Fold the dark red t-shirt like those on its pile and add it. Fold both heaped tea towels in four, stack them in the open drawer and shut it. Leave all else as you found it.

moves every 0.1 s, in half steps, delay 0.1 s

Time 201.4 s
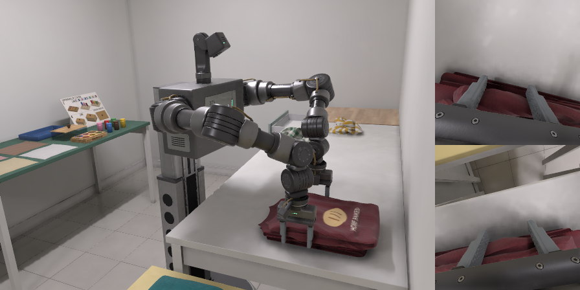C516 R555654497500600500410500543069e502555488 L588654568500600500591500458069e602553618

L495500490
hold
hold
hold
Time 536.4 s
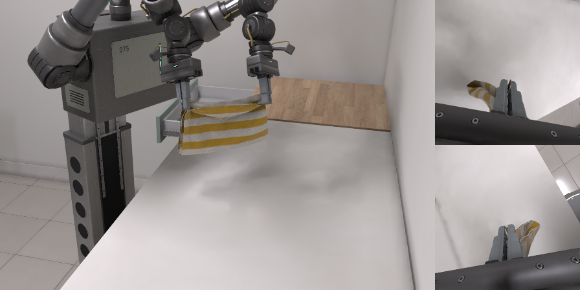C524 R477625579509587451419535547003e444524573 L536625589509586450442464427003e558548672

B500500425
R497500500 B500500421
B500500421
B500500423
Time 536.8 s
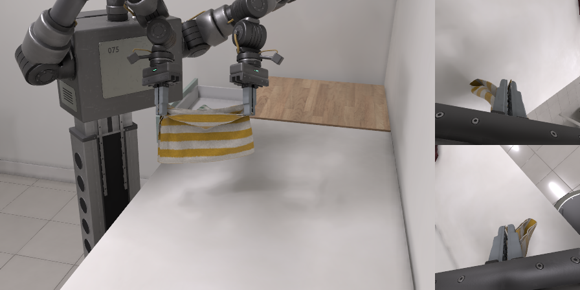C524 R461625568499587450431536563003e427524569 L520625566498587450427464441003e560548641

B500500427
B500500435
B500500445
B500500458
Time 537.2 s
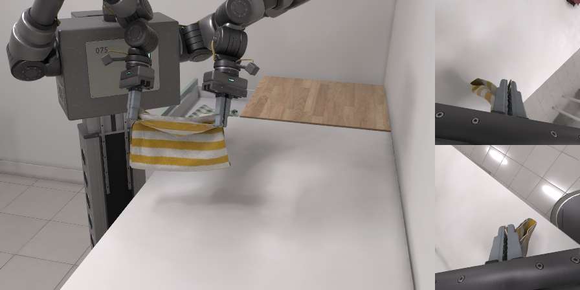C524 R445625561490587451444536575003e414524569 L503625549489587451418465456003e557548619

B501500471
R502498503 L504498502 B501500485
L505500504
hold
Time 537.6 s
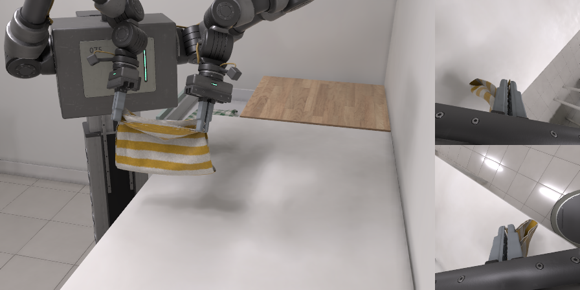C524 R437625559485587453451536580003e407524570 L493625541485587452414465463003e554548607

hold
R498500501 L500498500
hold
hold
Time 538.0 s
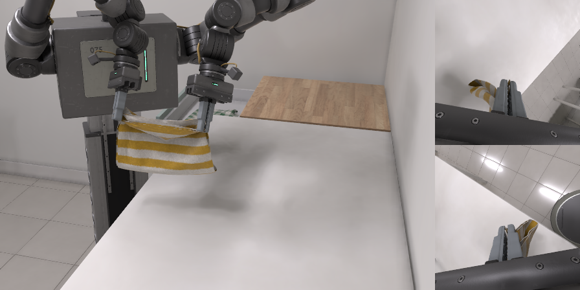C524 R437625560485587452451536580003e407524570 L494625542485586452414464463003e554548607

hold
hold
hold
hold
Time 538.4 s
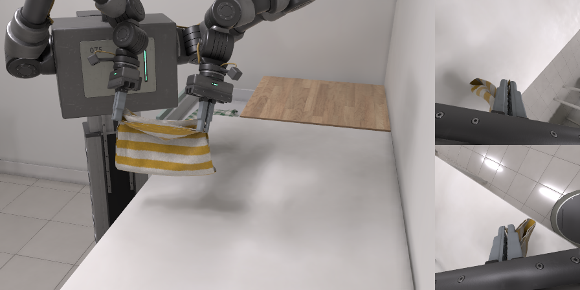C524 R437625560485587452451536580003e407524570 L494625542485587452414464463003e554548607

hold
L500500500
R500500500 B496500500
B489500500
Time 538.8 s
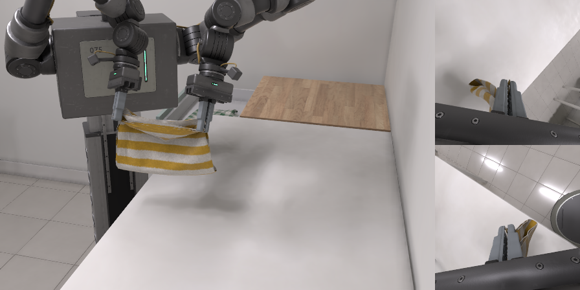C524 R437625560485587452451536580003e407524570 L494625542485587452414465463003e554548607

B481500500
B472500501
B464500501
B456500501
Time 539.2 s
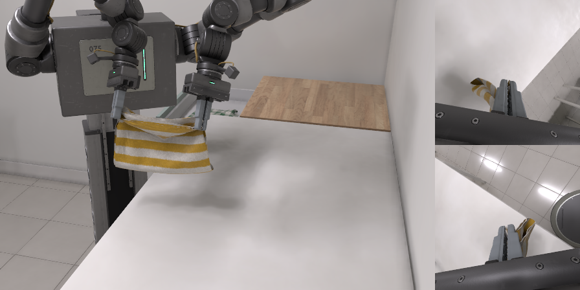C524 R435625566485587453451535580003e405524576 L492625548485587453414465463003e552548614

B450500501
B443500501
B437500501
B433500501
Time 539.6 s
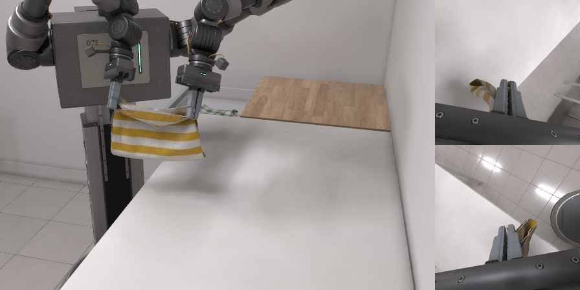C524 R429625585485587453451535580003e399524595 L485625567485587452414465463003e545548633

B429500501
B428500501
B426500501
B426500501
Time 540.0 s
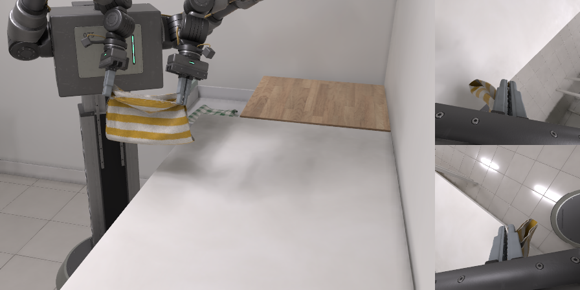C524 R420625613486587452451536580003e389524623 L476625595485587452414465463003e536548660

B425500501
B427500501
B429500501
B433500501
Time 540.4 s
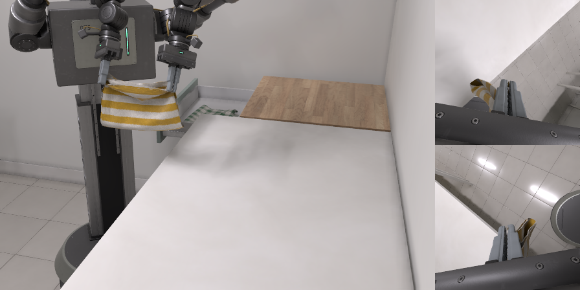C524 R409625645486587452451536579003e377524658 L465625627485586452414465463003e524548696

B438500501
B444500500
B450500500
B457500500
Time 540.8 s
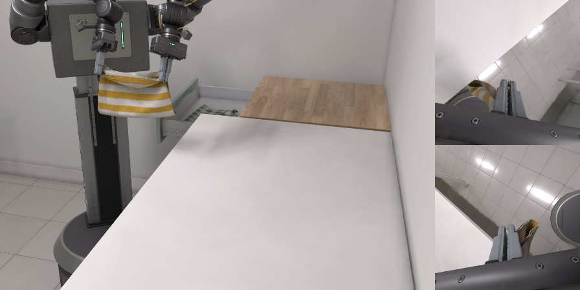C524 R401625669486587452451536579003e370524681 L457625651485586452414465463003e516548719

B464500501
B473500500
B481500500
B490500500
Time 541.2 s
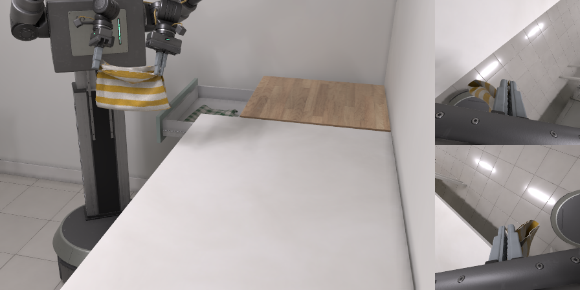C524 R397625681486587452450536579003e367524691 L453625664485586452414465463003e513548729

hold
hold
hold
hold
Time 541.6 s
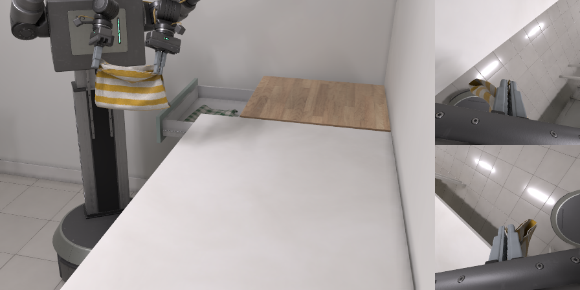C524 R396625683486587452450535579003e366524693 L453625665485587452414465462003e512548732

hold
hold
R500500500 L500500500
hold
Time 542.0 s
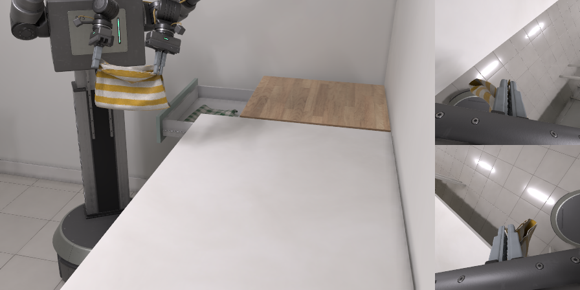C524 R396625683486587452450536579003e366524693 L452625666485586452414465463003e512548731

hold
B500500503
B500500508
B500500515
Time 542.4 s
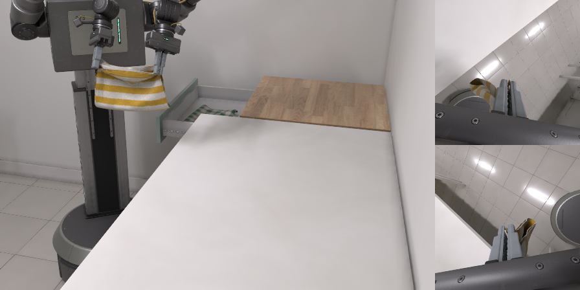C524 R396625683486587452450535579003e366524693 L453625666485587452414465462003e512548732

B500500522
B500500529
B500500535
B500500541
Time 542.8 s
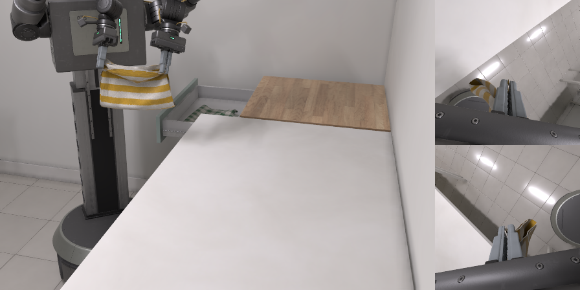C524 R402625684489587451445535576003e372524692 L460625671489587451417465457003e515548743

L501500502 B500500548
R501500502 B500500555
L502500503 B500500559
B500500564
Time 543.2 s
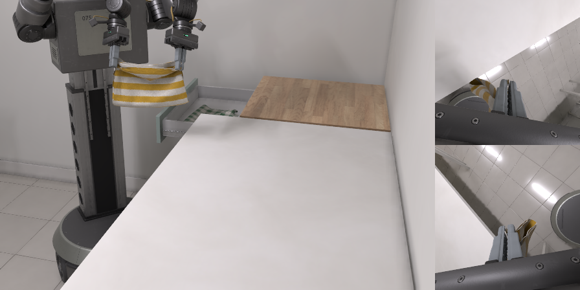C524 R415625689496587450435535567003e385524692 L473625684496587450424465445003e518548764

L501498502 B500500569
B500500573
R498498501500498500500 L500498500500498500500 B500500578
B500500581
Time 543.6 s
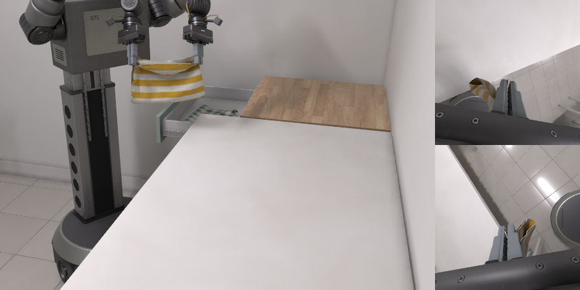C524 R431625698506587451423535553003e401524696 L489625705506587450436465431003e517548793

L500500503 B500500584
B500500586
B500500587
B500500588
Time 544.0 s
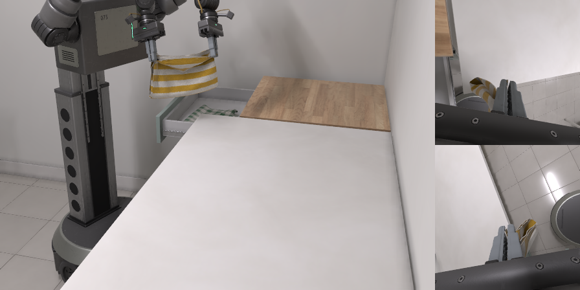C524 R447625713518587454412535532003e419524704 L502625734518586453455464418003e507548827

B500500590
B500500590
B500500589
B500500589
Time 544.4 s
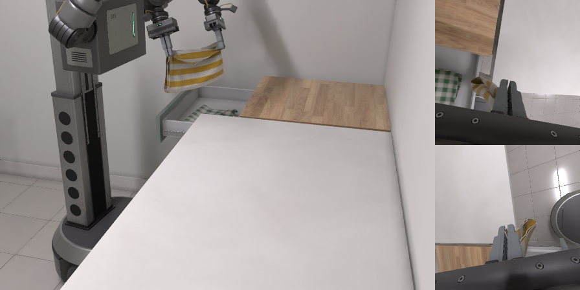C524 R460625733529587460407535509003e435524716 L508625767529586459478464409003e489548858

B500500586
B500500584
B500500582
B500500578
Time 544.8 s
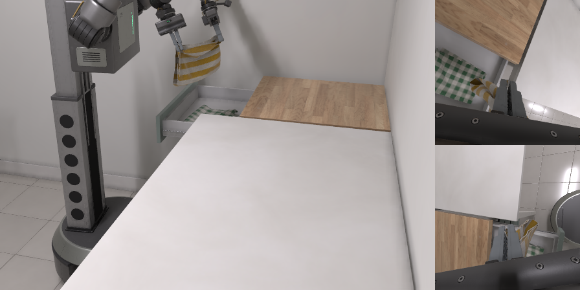C524 R467625754538587468408535486003e447524732 L505625799538586467501464407003e465548883

B500500575
B500500570
B500500565
B500500560
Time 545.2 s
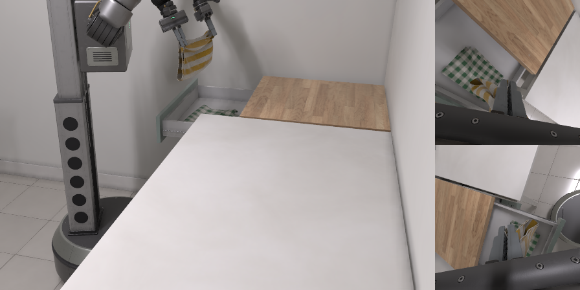C524 R469625774544587477413535466003e454524747 L497625826544586476520464409003e441548898

L502498499 B500500555
R500500497 B500500550
L502500499 B500500543
B500500536
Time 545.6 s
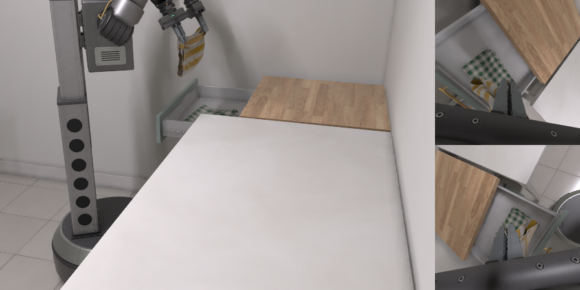C524 R468625786547587483418535455003e456524756 L488625841547586482533464412003e426548905

L500500497 B500500530
B500500523
R500500497 B500500516
R500500497500502500500 L502500499 B500500509
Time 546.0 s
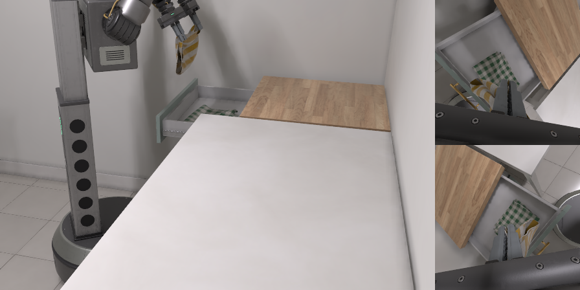C524 R466625795548587488423535447003e458524764 L481625852549586487541464416003e413548909

hold
R500500497500500500500
hold
hold
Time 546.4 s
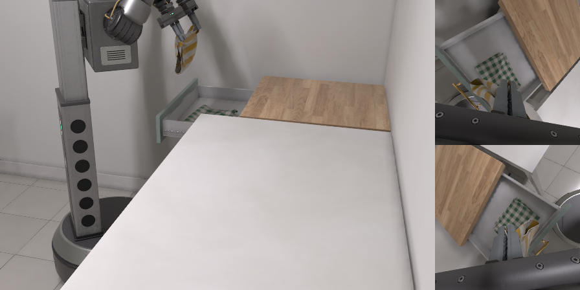C524 R466625795548587488423536447003e458524764 L481625853549586488542464416003e412548909

hold
hold
hold
hold
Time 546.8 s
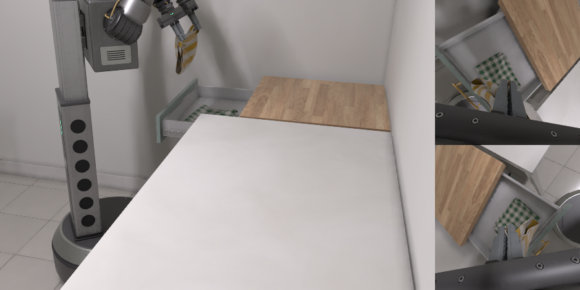C524 R466625795548587488423536447003e458524764 L481625852549586488542464416003e412548909

hold
hold
hold
hold
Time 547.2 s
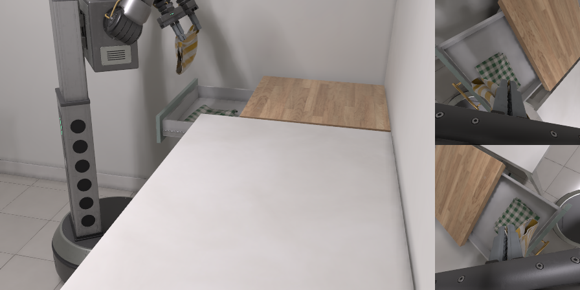C524 R466625795548587488423536447003e458524764 L481625852549586488542464416003e412548909

hold
hold
hold
R500506500e500506500 L500506500e500506500
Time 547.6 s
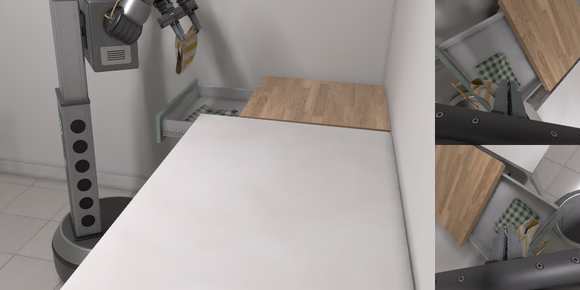C524 R466625795548587488423536447003e458524764 L481625852549586488542464416003e412548909

R500518500e500518500 L500518500e500518500
R500532500e500532500 L500532500e500532500
R500542500e500542500 L500542500e500542500
R500554500e501550504 L500552500e503550500
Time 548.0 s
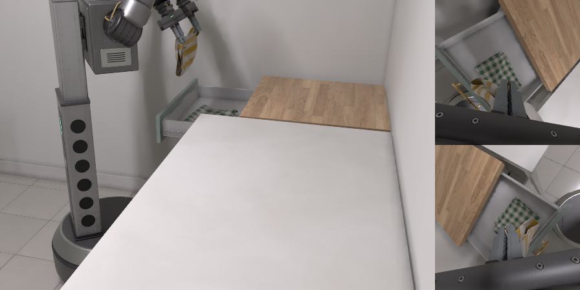C524 R466629795548587488423536447003e458527765 L481628852549586488542464416003e412551909

R499556498e502552506 L500556500e504552502
R499554498e504552505 L500554500e504550502
R499548498e501548502 L500548500e500548500
R500546500e500546500 L500546500e500546500
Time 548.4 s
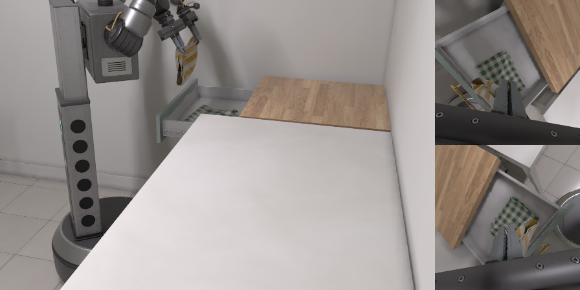C524 R466641795548587488423536447003e458540766 L481641852549587488542464416003e413564909

R499544498e499544498 L500544500e500544500
R499544498e500544500 L500544500e500544500
R500542500e500542497 L500540500e499542498
R500544500e502544499 L500544500e500544500
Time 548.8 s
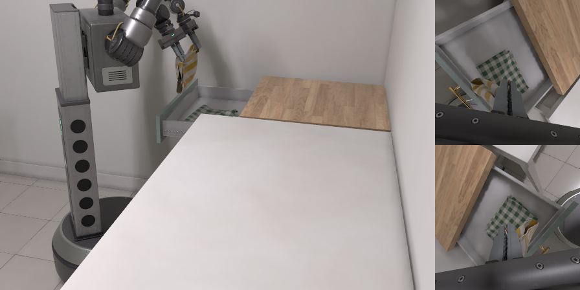C524 R466650795548587488423536447003e458549766 L481650852549586488542464416003e413573909

R500542500e500544497 L500544500e499544498
R499546498e500546500 L500546500e500546500
R500544500e499544498 L500542500e497544500
R499546498e499546498 L500544500e500546500
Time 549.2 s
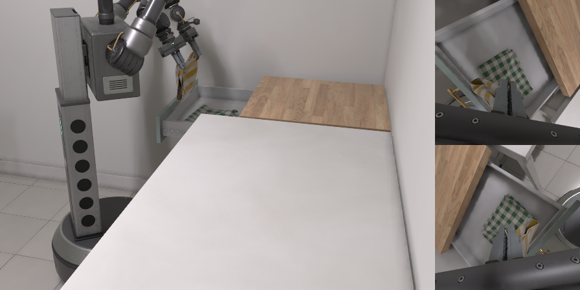C524 R466657795548587488423536447003e458555766 L481657852549586488542465416003e413580909

R500540500e498542494 L500540500e497542500
R500532497e497538490 L500534500e494538499
R502518499e498522491 L500518500e496522498
R499506498
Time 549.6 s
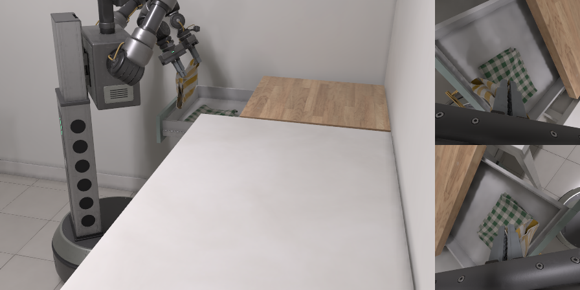C524 R466666795548587488423535447003e458565764 L481666852549586488542464416003e412590909

hold
hold
hold
hold
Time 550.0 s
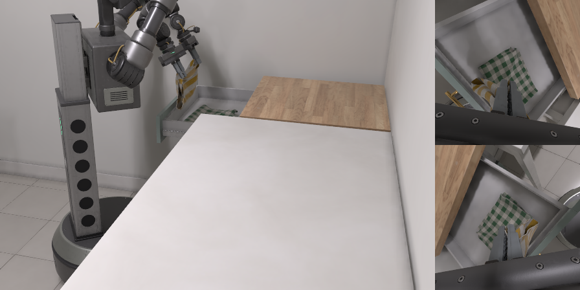C524 R466666795548587488423536447003e458565764 L481666852549586488542464416003e412589909

hold
hold
hold
hold
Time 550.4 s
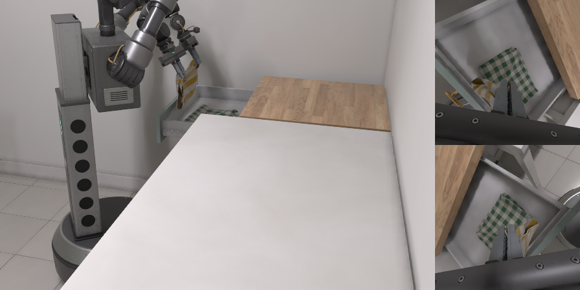C524 R466666795548587488423536447003e458565764 L481666852549586488542464416003e412589909

R503508500 L511508502
R505514504 L523516500
R508520504 L528522501
R507524502 L527524500
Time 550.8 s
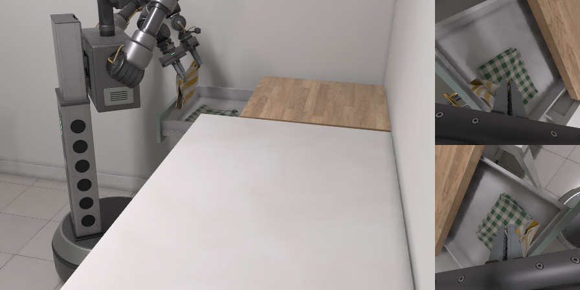C524 R467668796548587488423536447003e459567766 L483668852548587488542465416003e415591908

R506526501 L523526500
R504528499 L518528501
R503534498e520530523 L513534500
R505540496e522536526 L508538501
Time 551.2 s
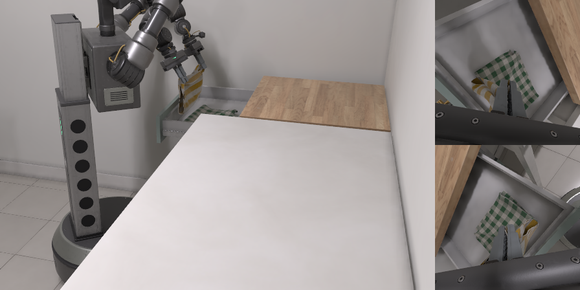C524 R468673796548587488423536447003e461571770 L488674852549587487542464416003e419596908

R505544496497500500500e529544528 L507542502
R506544495e526542528 L508542501
R512540493500500503500e519528516 L513542500501500502500
R520536490501500504500e523518500 L519538498502500506500
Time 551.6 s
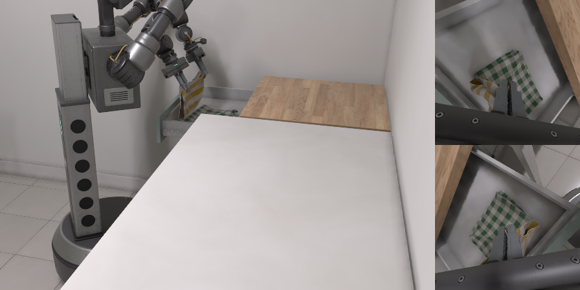C524 R469682796548587488423535447003e466578775 L489682852548587487542464416003e423601908

R530534487502500509500e536518485 L525534496503498508500
R536534485501500512500e552524476 L529532496504498509500
R539532486503500510500e557524470 L532530496504498509500
R538532487503500510500 L532532496503500510500
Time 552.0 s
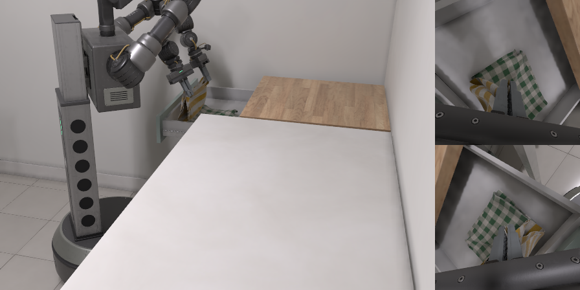C524 R474688794544589489422532447003e472581772 L493688851544589488543467416003e428603905

R538530487501498512500 L533530498503500510500
R538530487501500512500 L533530498504500509500
R539530486501500512500 L535530496506498511500
R539530486503500510500 L535530496506498511500
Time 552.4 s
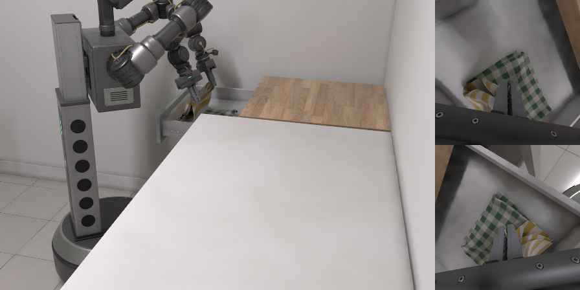C524 R482694792538592491420528447003e483587765 L499694850538592489545472415003e436607900

R538530487503500510500e552536456 L533530498504498512500
R535530486501500512500e552540456 L532530496504498512500
R535530486500500513500e546538455 L533530498506500511500
R535530486502500513500e541532454 L533530498506500511500
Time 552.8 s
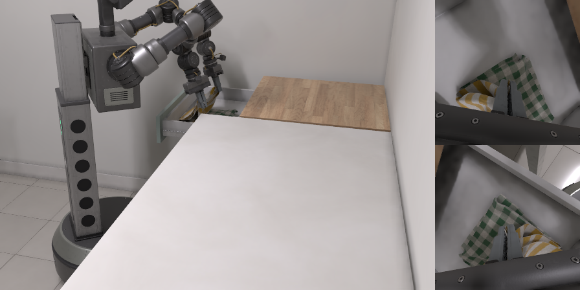C524 R489700790531595493418523448003e492594757 L506700848530595491548477415003e443610892

R532532486504500515500 L532530499505500514500
R530530487504500515500 L530528497505498514500
R529530488501500514500 L529528498505498514500
R529528488501500514500 L529528498507498512500
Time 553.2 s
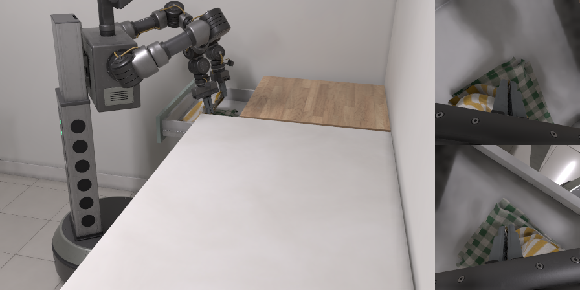C524 R496706788522597495416517449003e500600749 L512706846521597493549483414003e450614883

R526528488501500514500 L526528501507500512500
R524526489502500513500 L523526500507500512500
R520526490502500513500 L523524500505500514500
R520526490502500513500 L521524502504498512500
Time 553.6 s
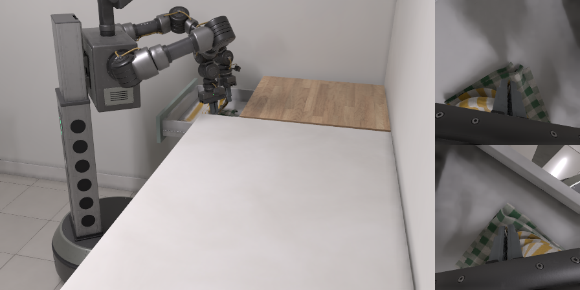C524 R502712787512599497415509449003e505607740 L518712845511599496550491414003e457620870

R517526490502500513500 L518524501506498511500
R517522490501500512500 L517522502506500511500
R510514490 L511512504505500506500
L504504505
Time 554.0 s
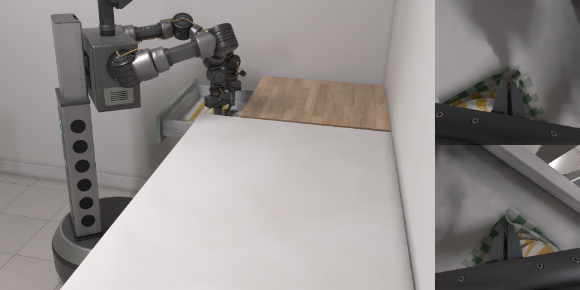C524 R505717786504600499414503449003e508612736 L521717844503600498551496414003e461626860

R499500496
hold
hold
hold
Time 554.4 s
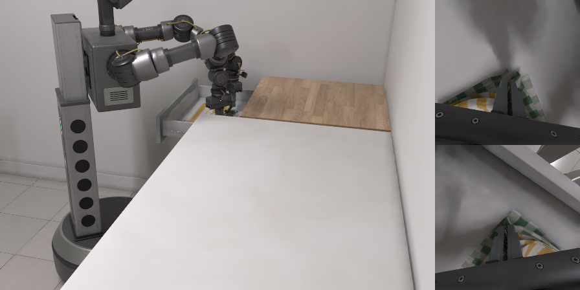C524 R505717786504600499414503449003e508612736 L521717844503600498551497414003e461626860

R500506497500500503500 L502504503503500500500
R500512500499500506500 L501510502502500503500
R502516499500500507500 L503516500504500505500
R503516500 L503516500504500505500
